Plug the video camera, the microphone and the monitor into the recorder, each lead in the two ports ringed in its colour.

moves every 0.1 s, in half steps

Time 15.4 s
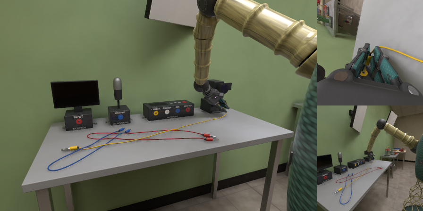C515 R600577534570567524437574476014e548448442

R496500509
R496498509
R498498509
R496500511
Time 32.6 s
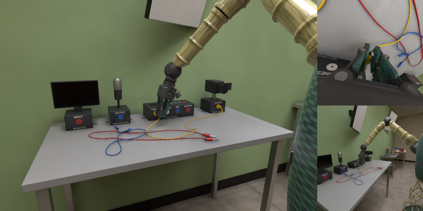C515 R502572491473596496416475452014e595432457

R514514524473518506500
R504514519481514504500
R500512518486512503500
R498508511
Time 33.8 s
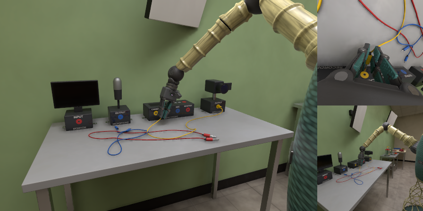C515 R504575496469594484412465467014e603441467

hold
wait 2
R496498501
R493498506
R494498508
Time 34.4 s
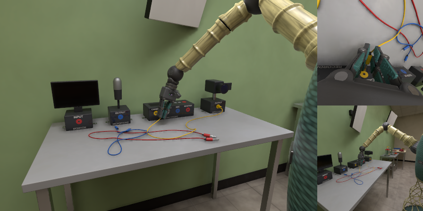C515 R503575497469594484412465467014e602442467

R494498508
R494498508
R495498507
R495500507
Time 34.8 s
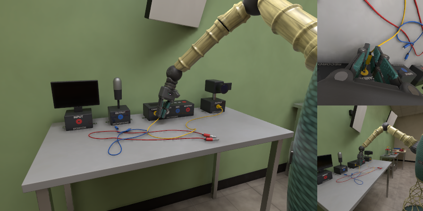C515 R502575499469594484412465467014e601443468

R496500509
R496498509
R496498509
R496498509
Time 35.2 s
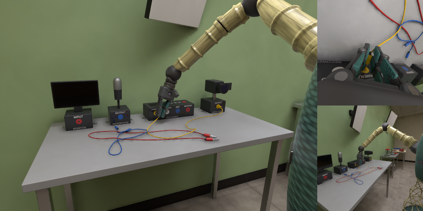C515 R501575501469594484412465467014e601444469

R496500509
R496500509
R496498509
R496498511
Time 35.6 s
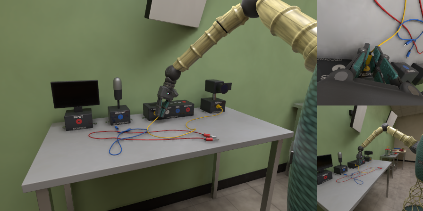C515 R500575502469594483412465468014e600445469

R495500513e504510507
R494500512
R494500512
R493500514
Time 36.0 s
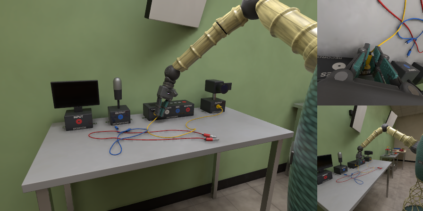C515 R500575504469594483412465467014e600446470

R494500518
R492500520
R492500520
R492500518
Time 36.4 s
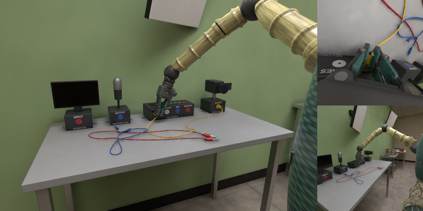C515 R499575506469594483412465467014e600448471

R492500518
R492500518
R492500518
R490500521
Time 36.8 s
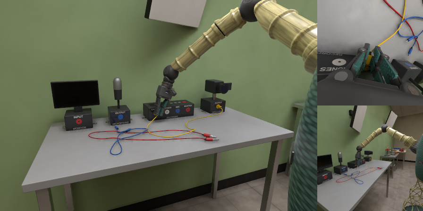C515 R499575507470594482412465467014e599449471

R491500523
R491498525
R498502500500500500500
hold
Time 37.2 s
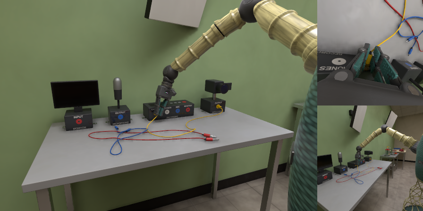C515 R499575507470594481412465467014e599449472

hold
hold
hold
hold
R500502498
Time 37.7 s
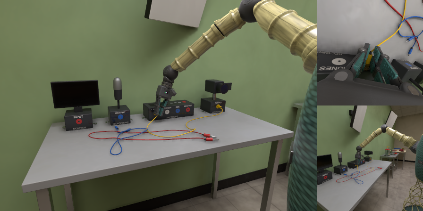C515 R499575507470594481412465467014e599449471

R501502496
hold
hold
hold
R501500496500500500512
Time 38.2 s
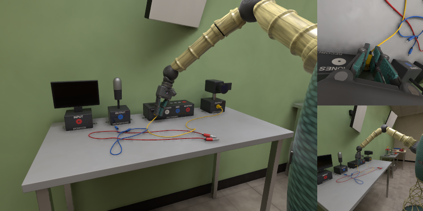C515 R499575507470594482412465467014e599449471

R502500498
hold
R502494498
R508476492502500500500
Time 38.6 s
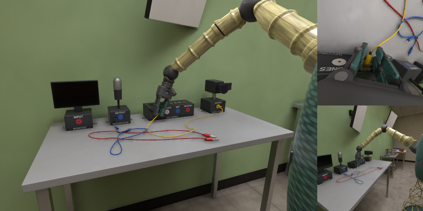C515 R499575507470594482412465467026e600448471

R515458484510500498500
R509456477526500496500
R500464471537500493500
R487472468541500493500e426414400
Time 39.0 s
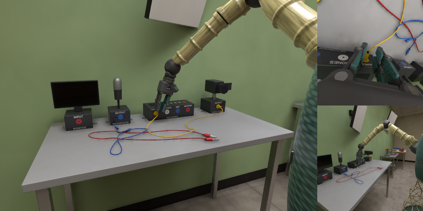C515 R501567503472596497411473462026e596434459

R480476468541500493500e414426393
R466478461536498494500e408444394
R436478445524494497500e412466410
R410484437512490497500
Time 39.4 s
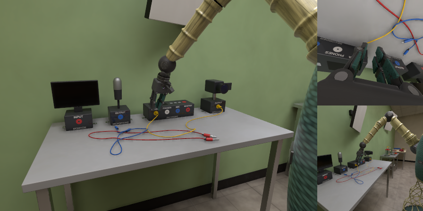C515 R493562494475594521411487455026e578421438

R398492441502488500500
R396500450497490503500
R398504458495490505500
R401508463495490505500
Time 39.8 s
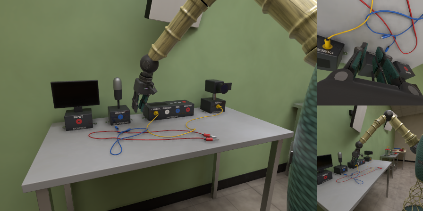C515 R473561483473594520415487449026e565425433

R414512473499492504500
R430518481503496503500
R446522488505496503500
R464520496
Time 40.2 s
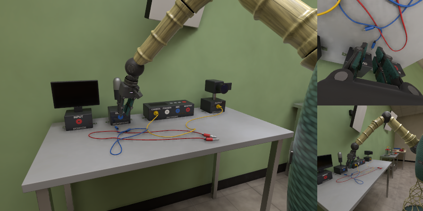C515 R454565477470594519418485445026e554432431

R485512499502500502500
hold
hold
R500498500
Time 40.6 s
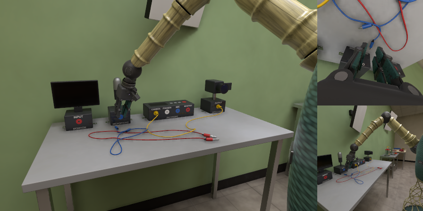C515 R452566477470593520418485445026e552433430

hold
hold
R502498502
hold
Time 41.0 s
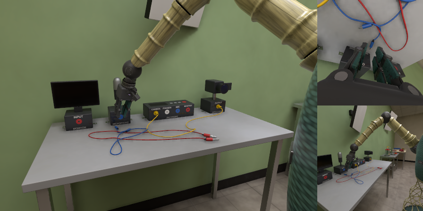C515 R452566478470593520418485445026e552433430

R500500502
hold
hold
R493508497494500493500
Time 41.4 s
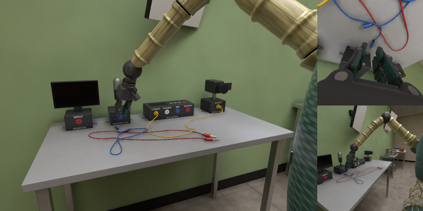C515 R452566478470593520418485445026e552433430

R485520497489498486500
R482528500485498481500e485550540
R484526500482498475500e480558539
R487524497482498473500e473564533
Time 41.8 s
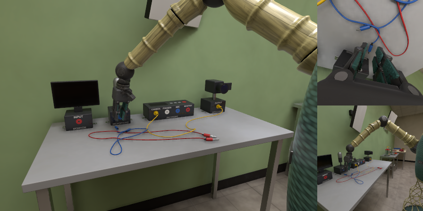C515 R449571478483598509417491445026e548443438

R491526496480500474500
R493528497480500476500
R494530499485498479500
R495534497491500488500
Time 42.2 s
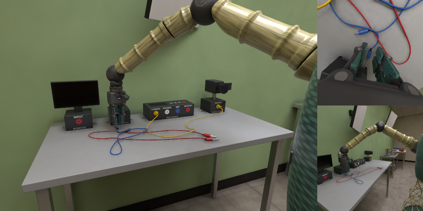C515 R447577477502600495417499445026e541458443

R497536497
R500530500500500500500
R500520500
R500510500
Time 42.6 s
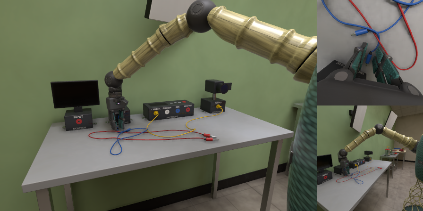C515 R447584477504600494417500445026e539463444

hold
R500498500500500500474
hold
hold
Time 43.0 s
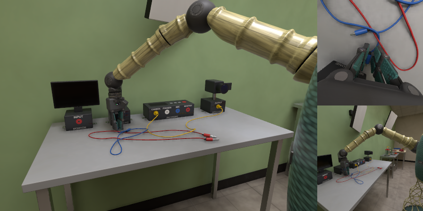C515 R447584477504600494417500445011e539463444

hold
hold
hold
hold
